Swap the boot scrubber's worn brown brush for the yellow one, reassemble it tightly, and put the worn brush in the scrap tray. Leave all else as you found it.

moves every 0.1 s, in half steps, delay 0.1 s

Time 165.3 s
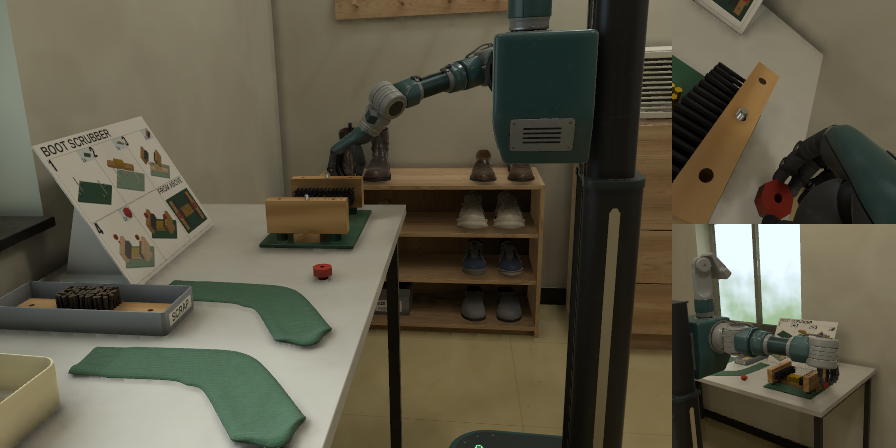C516 R505583643501600500404501526026t515525624i521568626m503564625r488560622l472562609e603518671

R499446494501484502500
R495438487501458502500t502518495i499487496m501495498
R490448483500432500500t502517496i499488497
R483460480498416501500t502518495i499487496
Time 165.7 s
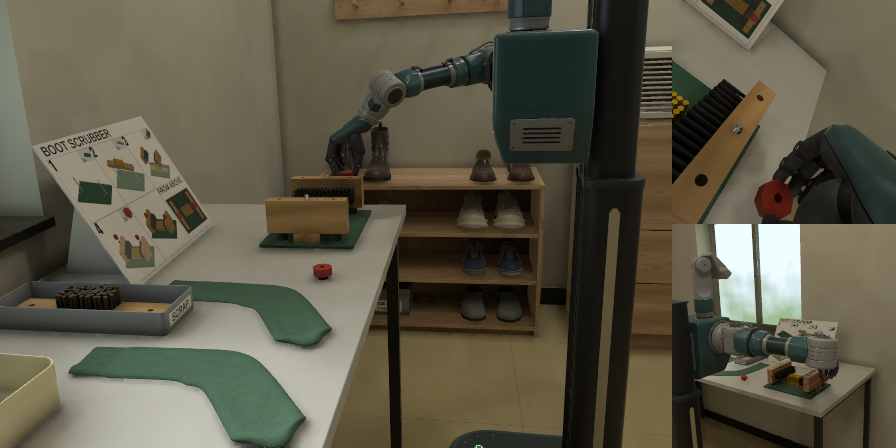C516 R504575642500600500401500513026t515525624i521568626m503564625r488560622l472562609e605517670

R484470477498412501500t503521494i500486496
R484480477498410501500t503523493i500485496m500494498
R487486478498410501500t503524492i499484495
R486490476498410501500
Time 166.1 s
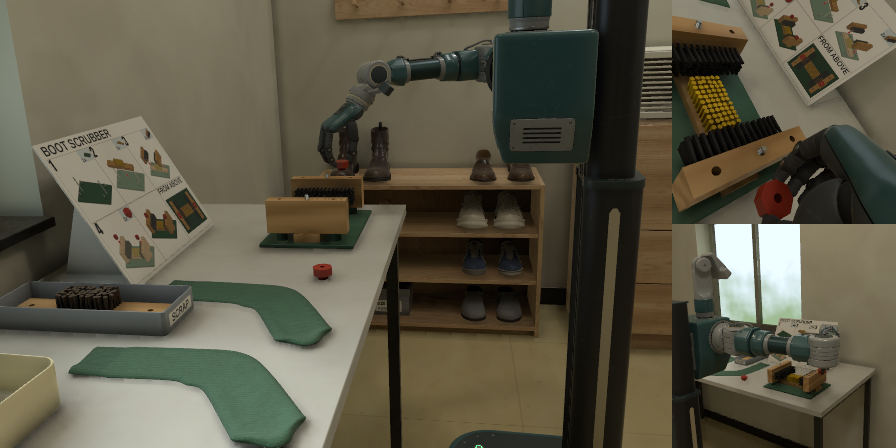C516 R501569638501600499411500454025t515526624i522568626m504564625r488560622l472562609e600517671

R486492476498410501500
R486492476500408500500
R486494476500410500500
R486494476500410500500
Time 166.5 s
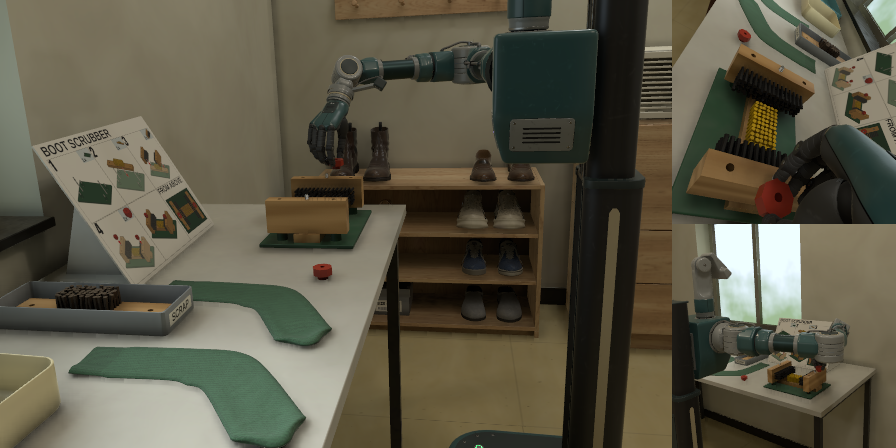C516 R498567634501600499457499410025t515526624i521568626m503564625r488560622l472562609e584517671

R487494478500410500500
R487492478500410500500
R487494478500416500500
R489498481500430500500
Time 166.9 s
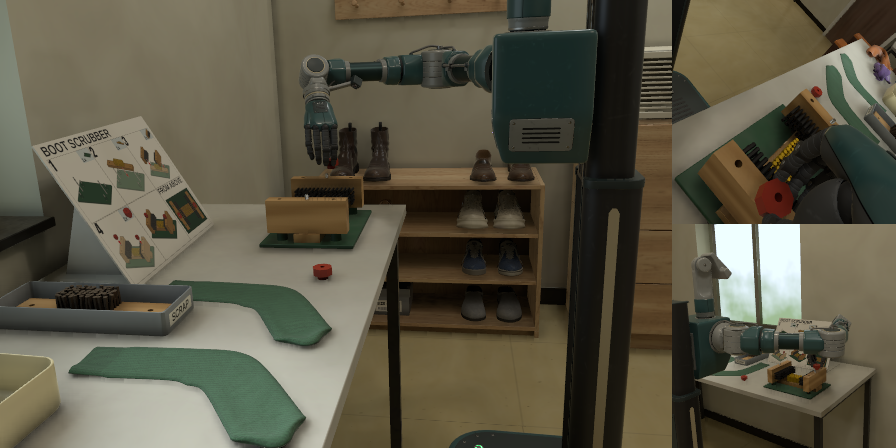C516 R494566629502600499520499402025t515526624i521568626m503564625r488560622l472562609e564519666

R492504486500448500500
R498504492502472499500t502519495i500484496
R500500496502490499500t501515496i500487496m501495498
hold
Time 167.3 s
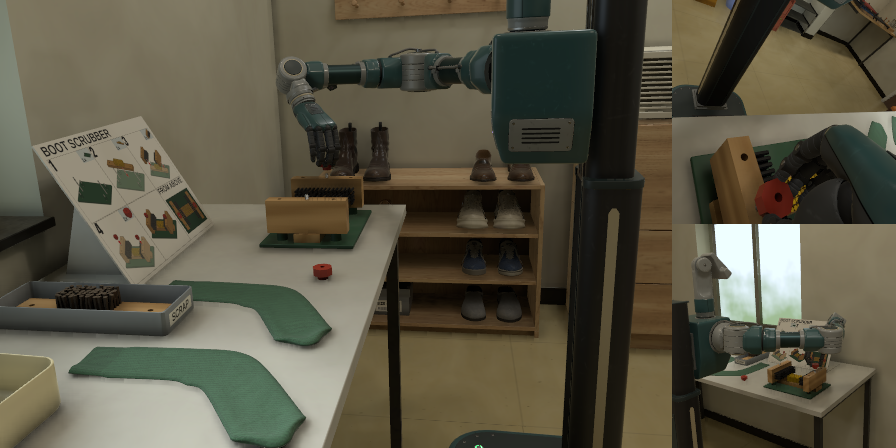C516 R492566627503600499556498417025t515526624i521568626m503564625r488560622l472562609e553520661

Rt502516496
hold
R501502497
R500506496
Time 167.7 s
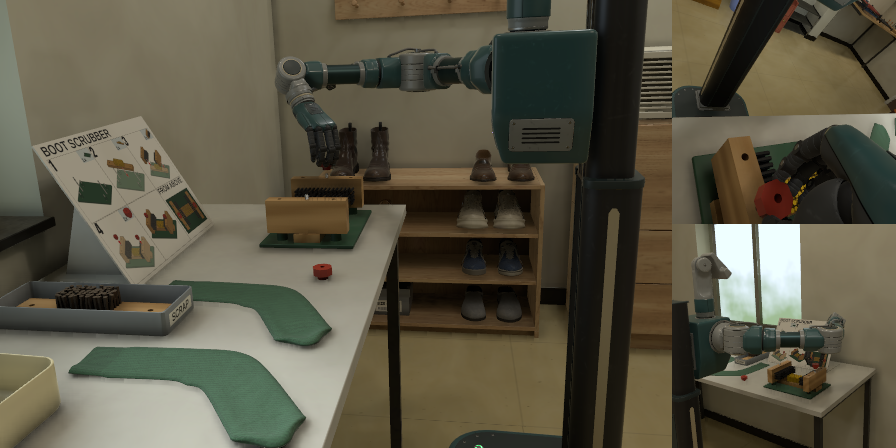C516 R492566627503600500556498417026t515525624i521568625m504564625r488560622l472562609e552520661

R500508496
R501508497
R500506500
R499504498
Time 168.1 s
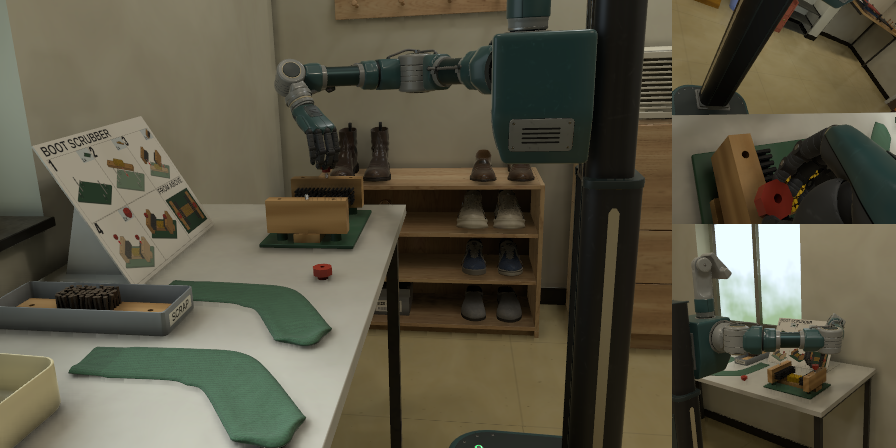C516 R492568626503600500556498417026t515525624i521568625m504564625r488560622l472562609e552520660

R500502496
R503500494
R505500497
R506500499
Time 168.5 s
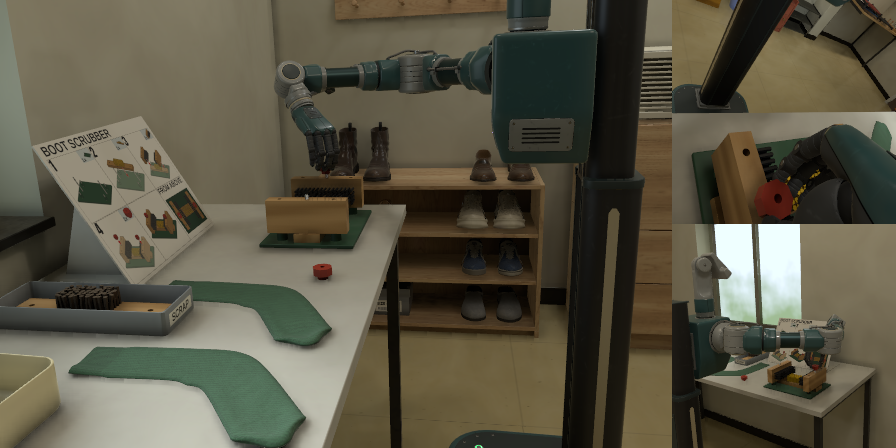C516 R492569626503600500556498417026t515525624i521567625m504564625r488560622l472562609e552521660

R503500501
R501502502
R500504500
R501508497t503519495i499486497
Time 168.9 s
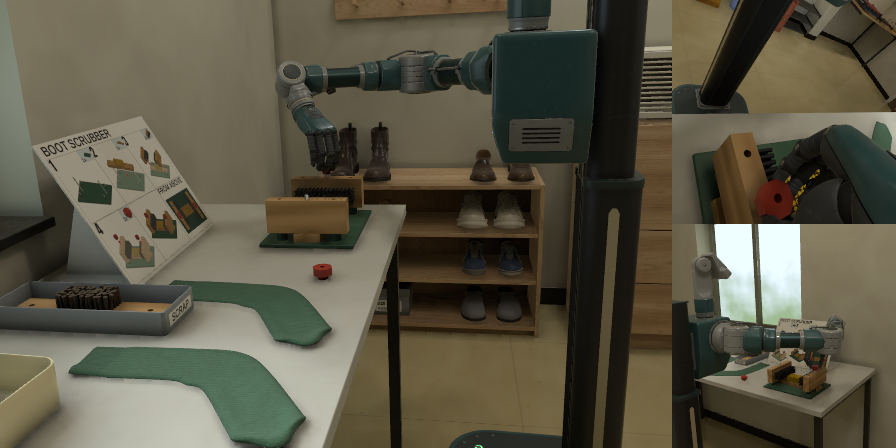C516 R492569626503600500556498417025t515525624i521568625m504564625r488560622l472562609e552521660

Rt503522494i499485496
Rt503524492i499483495m500494498
Rt503521494i499484495
R502502499t503523493i499482495
R502502499501504502500t503522493
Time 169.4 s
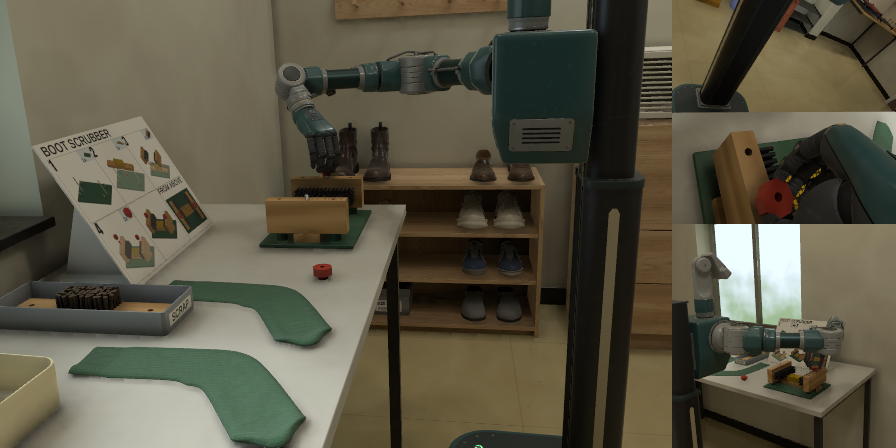C516 R492570626503600500556498417025t515526624i521569626m503564625r488560622l472562609e552521660

R502500499502522503500t503521494i499483495
R502500499500546504500t503520494
R502502499500572504500
R502500499501592502500e582494533
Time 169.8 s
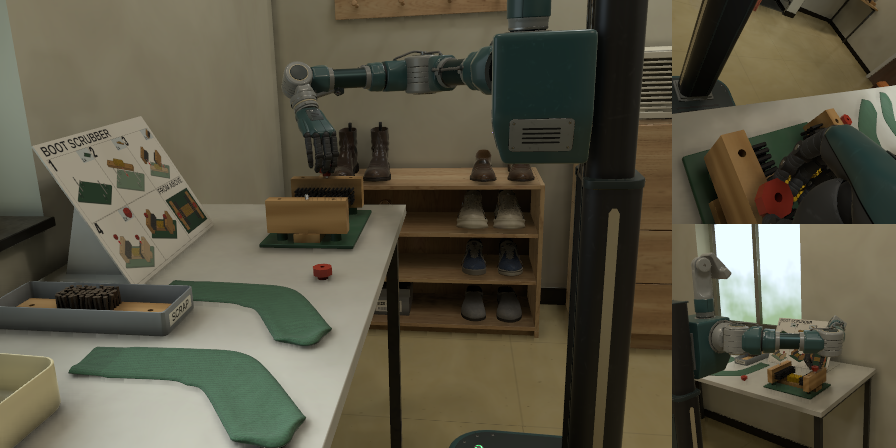C516 R492570626501600500537500407025t515526624i521568626m503564625r488560622l472562609e556522662

R502500499501602502500
R501502497500604500500t504519494i499484495m501494498
R501500497500604500500
R501500497500600500500t503515496i499489497m501496499
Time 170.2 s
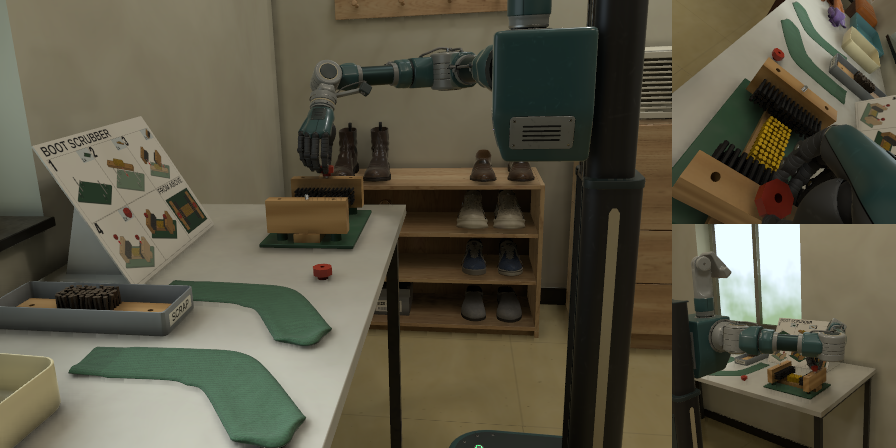C516 R492570627501600500468501405025t515525624i521568625m504564625r488560622l472562609e573520669

R502500496499584503500t500506499i500497500m500499500
R501500495499564503500t499500500i500501500m499501500r500501500l500501500
R501500495498536501500i500502500m499502500r500502500l500502500
R500500496500514500500t501499500i500503500m500502500r500503500l500503500
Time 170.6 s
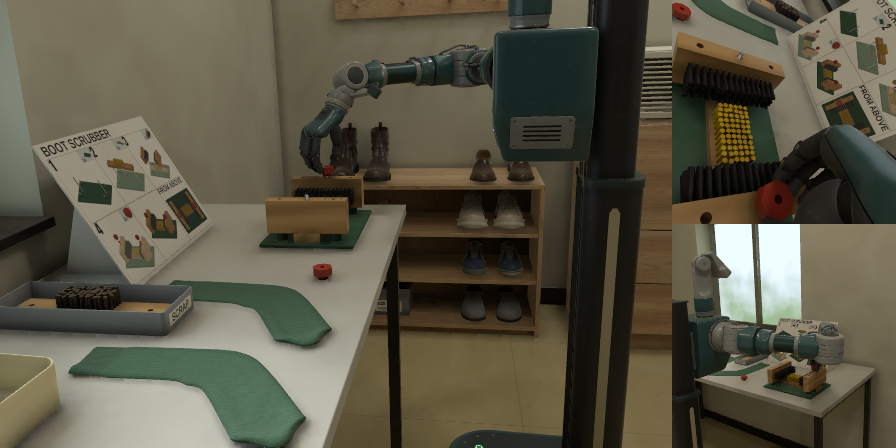C516 R492570627500600500423500436028t513523624i521568625m503565625r488561622l472563609e585519671

Rt502499500i500503500m500503500r500503500l500503500
Rt502496500i500506500m500507500r500507500l500507500
R502498496t502492500i500509500m500511500r500514500l499515500
Rt502492500i500506500r500514500l500513500
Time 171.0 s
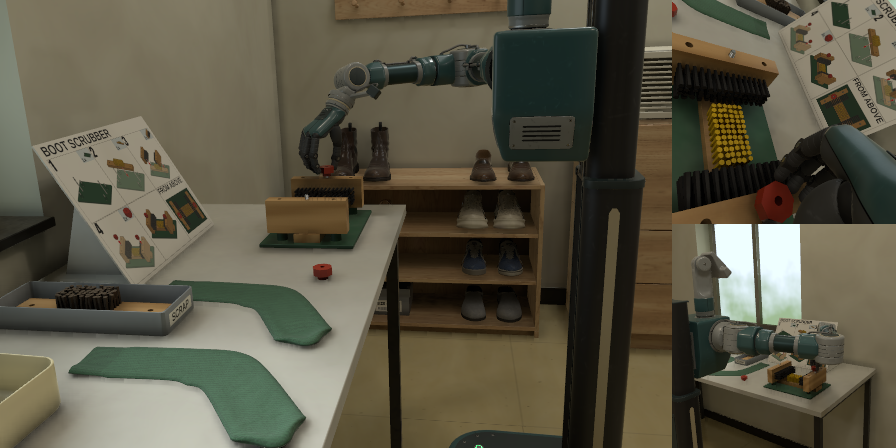C516 R492570626500600500421500438037t514520624i521573625m503570625r488566622l472569609e586519671

Rt500496500l500509500
hold
R500498496t500501500
R497498483t500501500m501501500
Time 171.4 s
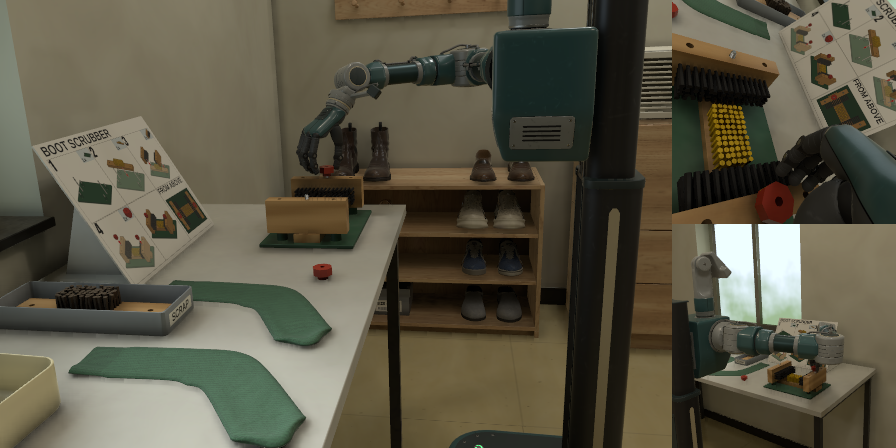C516 R492570626500600500422500438048t515515624i521578625m503577625r488578622l472580610e586519671

R494496469t500501500
R495496459e481496499
R494496457e481492499
R484496465t501507500e475498496
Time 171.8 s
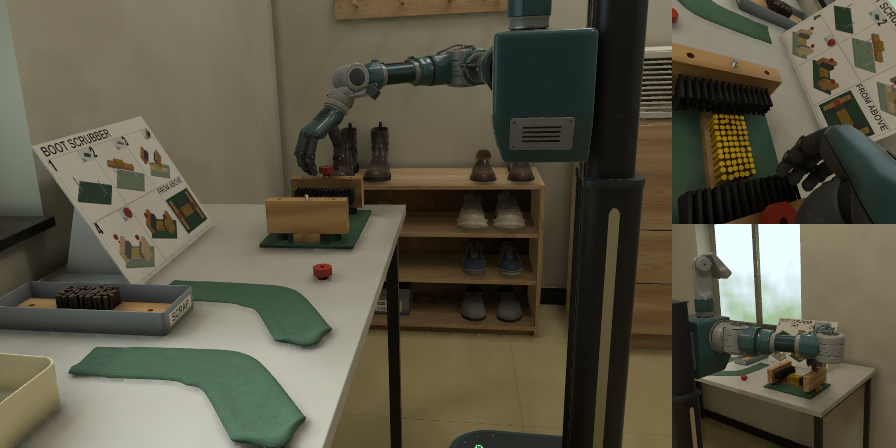C516 R491570621500600500421500438053t514510624i521578625m504578625r488578622l472580610e583519671

R471498478t501509500e466504494
R463498496t499510500e469502495
R461498513t496511499
R470500532t491508499
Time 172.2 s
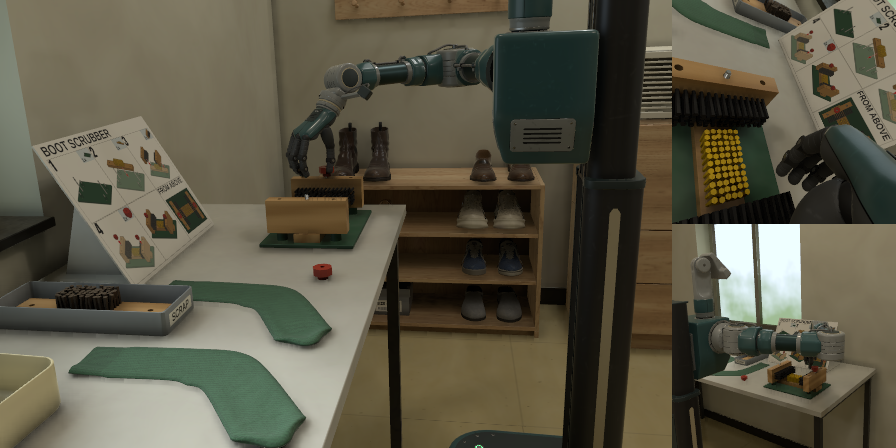C516 R485570617501600500421500438046t523517625i521578625m504578625r488578622l472580610e577518670

R483502542t489501499
R503502540t491496500
R519502533t494492500
R530498515t498493501
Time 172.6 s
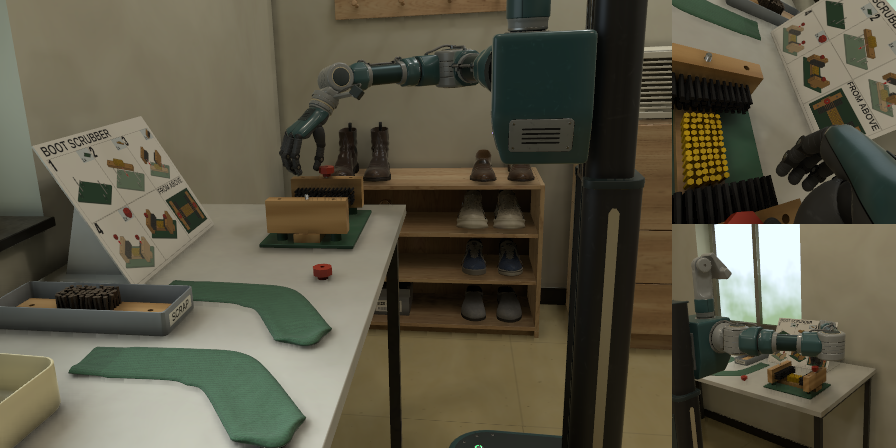C516 R483570625500600500421500438040t512523623i521578625m504578625r488578622l472580610e576519669

R537498499t501493501
R536498482t503496501
R532500467t506497501
R517500458t508499501
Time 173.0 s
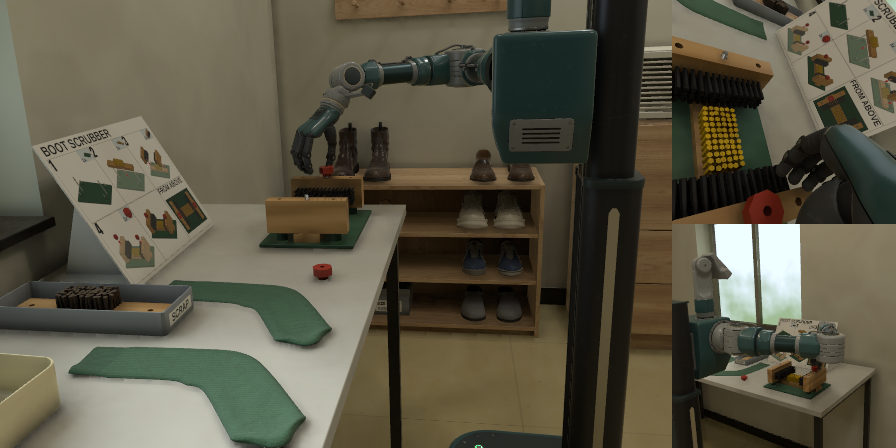C516 R489570625500600500422500438049t508514624i521578625m504578625r488578622l472580610e583519671

R502500455t509503500
R483500463t507506500
R471500478t504509499
R463498496t501509499
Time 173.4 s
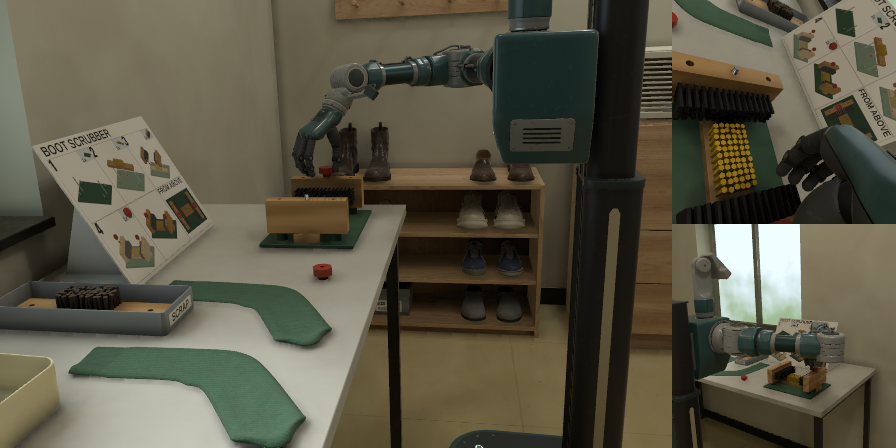C516 R489570618500600500422501438053t519510625i521578625m504578625r488578622l472580610e581519670

R463498512t498510499
R471498529t494507500
R481500539e497496499
R499502542t489496501e514492504
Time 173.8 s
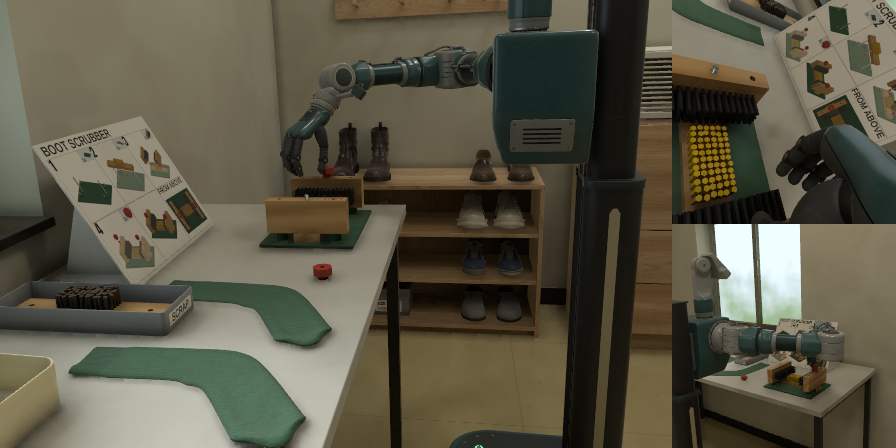C516 R482569620500600500421500438038t524525623i521578625m504578625r488578622l472580610e575519669

R517504534t489492501e526496505
R532502519t491488501
R539500500t496487501
R538500482t500488501
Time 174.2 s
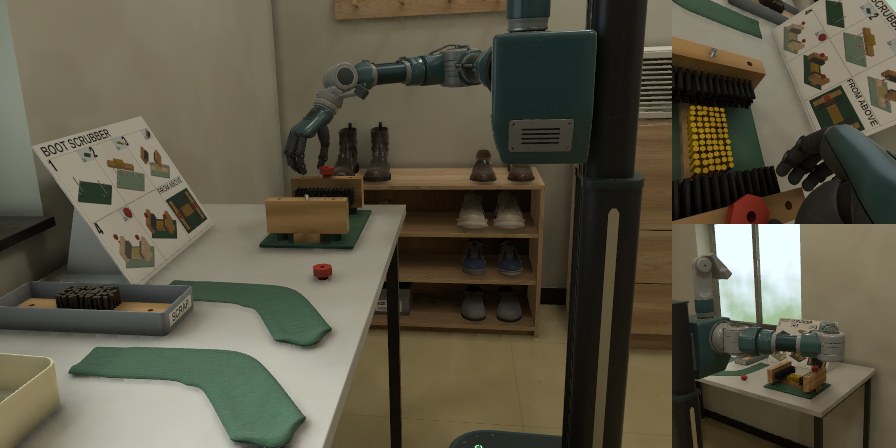C516 R486570627500600500421500438041t509522623i521578625m504578625r488578622l472580610e579518670

R532500467t504491501
R518500459t506495501
R503500457t508500501
R483500463t508504501
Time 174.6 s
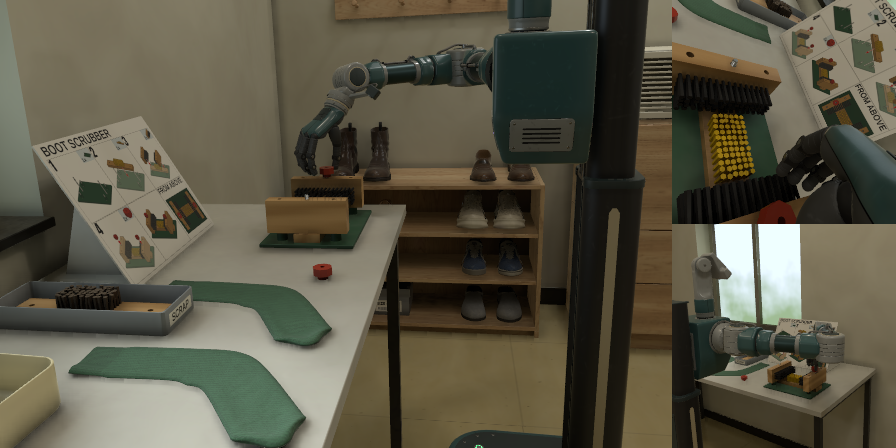C516 R491570621500600500421500438056t509507624i521578625m504578625r488578622l472580610e583518671

R470500476t507507500
R463500496t504510500
R461500513t499513499
R469500530t494513499
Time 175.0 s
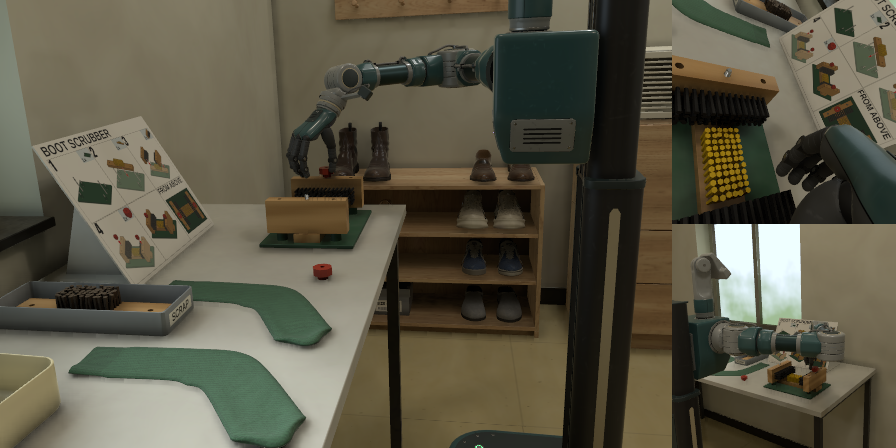C516 R486570618501600500421501438055t526508624i521578625m504578625r488578622l472580610e577519670

R478500541t488511500
R494500545t484504500
R515500538t484494501
R533502520t488490501
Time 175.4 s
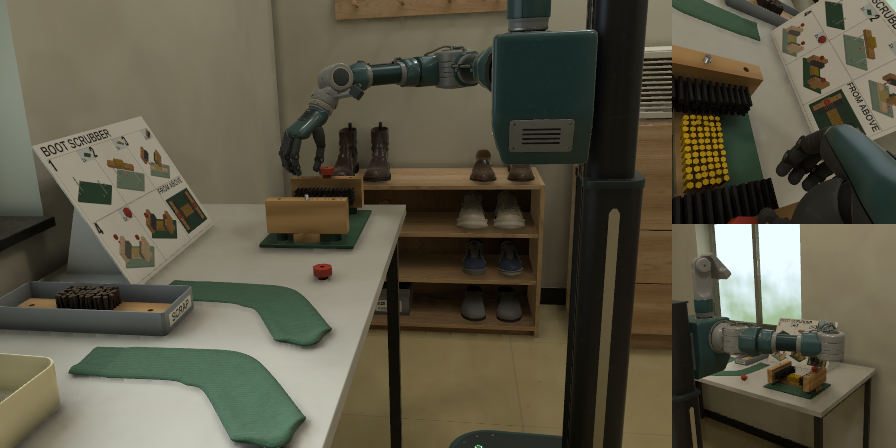C516 R482570624500600500421500438034t518528622i521578625m504578625r488578622l472580610e576519669

R541500504t493487501
R545500497t498489501
R541498499t502492501
R526498501t505497501
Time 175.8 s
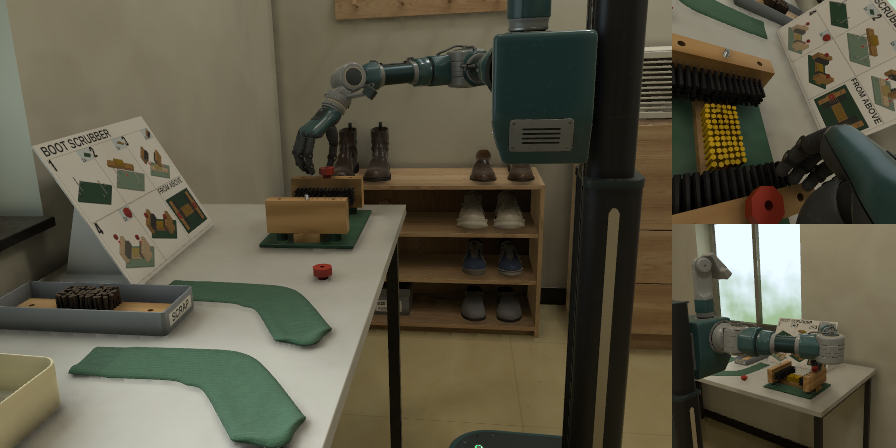C516 R491570627500600500421500438047t508515624i521578625m504578625r488578622l472580610e584519671

Rt506501501
R501500497
Rt503502500
R500500496
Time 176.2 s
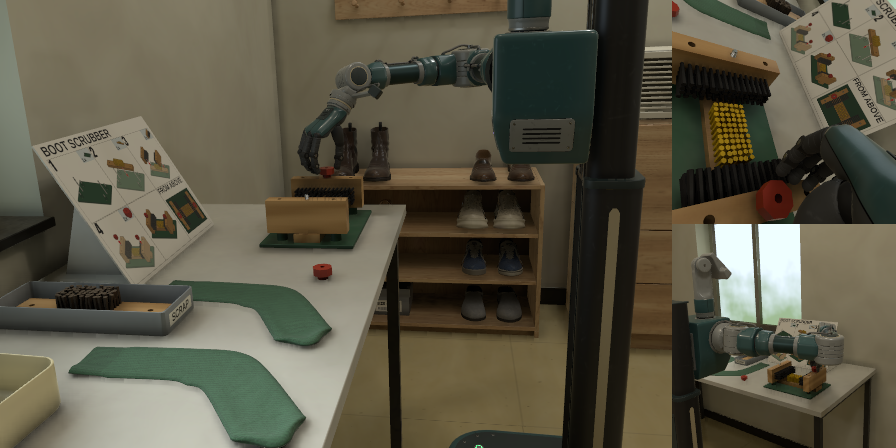C516 R492570627500600500422500438048t514515625i521578625m504578625r488578622l472580610e587519671

R495500480
R489500465
R490500455e476496498
R492498458
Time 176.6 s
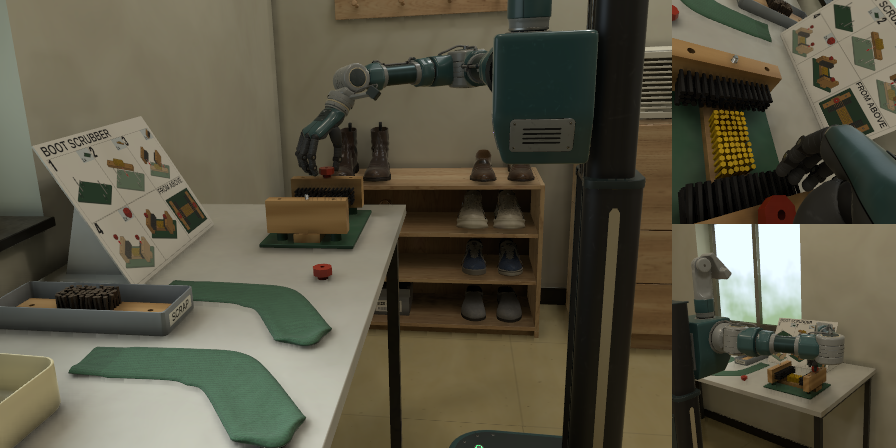C516 R491571623500600500422500438051t514512625i521578625m504578625r488578622l472580610e584519671

R483498466t501506500
R471500478t500508500
R463500496t499510499
R462498515t496510499
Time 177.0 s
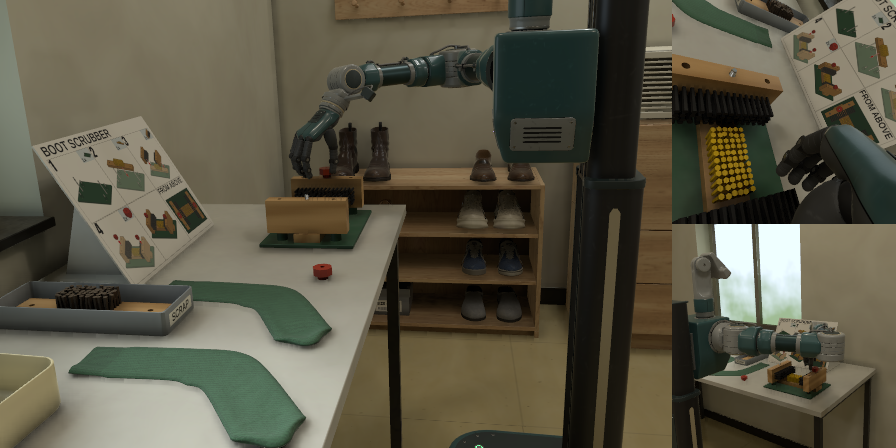C516 R487571617501600500421501438051t520512625i521578625m504578625r488578622l472580610e578519670

R470498532t492507499
R482500541t490501500
R503502540t491497500
R519502533t494493501
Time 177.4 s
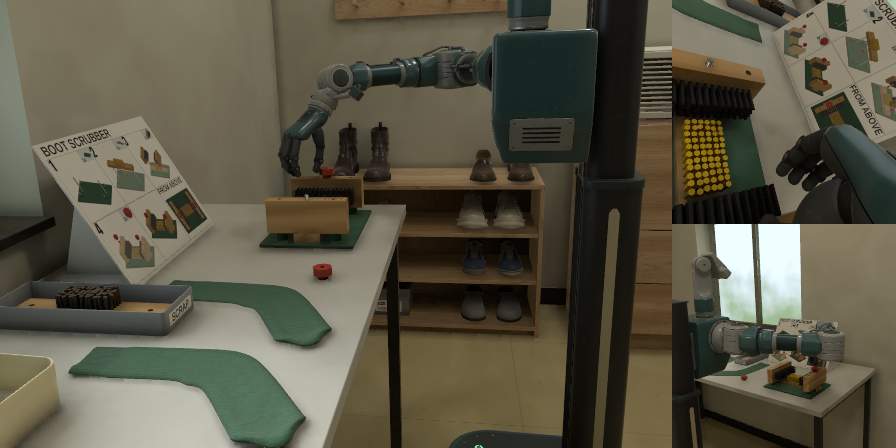C516 R481570623500600500422500438039t515524623i521578625m504578625r488578622l472580610e575519669

R531500517t498493501
R537498499t500493501
R536498482t503496500
R532498467t506496500
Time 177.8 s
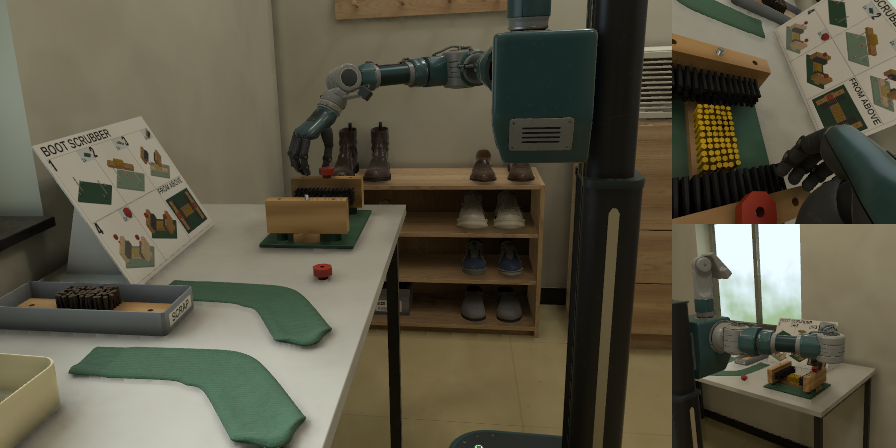C516 R488571626500600500421500438046t508517624i521578625m504578625r488578622l472580610e581519670

R520498458t509499500
R502498455t510503501
R483500463t508506500
R469500474t505508500e465496495
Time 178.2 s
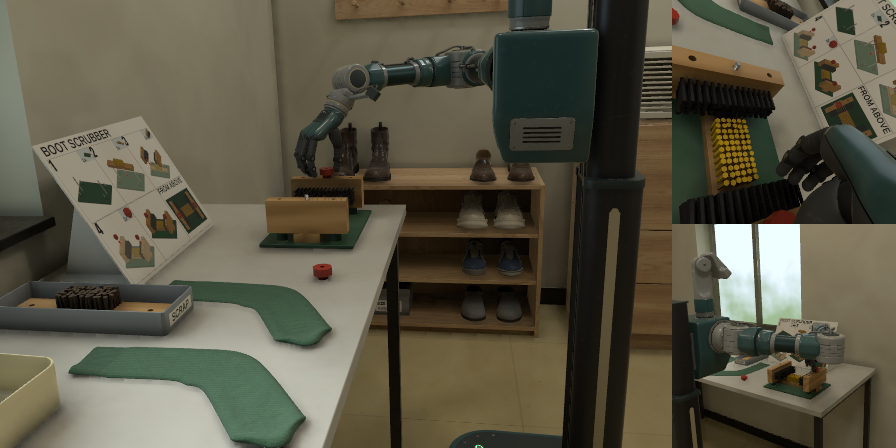C516 R490571619500600500422500438054t516509624i521578625m504578625r488578622l472580610e582519670

R456500489t501509500
R449498504t498509500
R456498528t494508500
R470500548t493504500
